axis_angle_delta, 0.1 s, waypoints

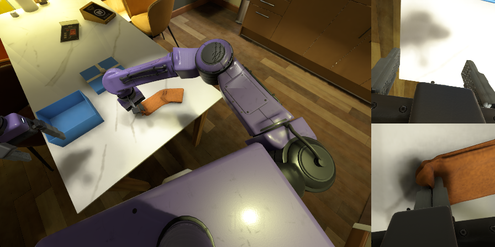R 522 39 765, 4 -13 -99, 32 -94 13, 6. L 399 339 913, 0 0 -100, 33 -94 0, 94. Base. Head -23 63. Camera 108 -24 1314, 42 -18 -89, -39 -92 0

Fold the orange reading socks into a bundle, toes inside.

right position: 0.3 -1.0 0.8; rotation: 0.21 0.40 -0.89 0.7; gripper: 0.4
left position: 0.0 -0.1 0.0
base: 0.1 0.0 0.0
head: 0.3 -0.9
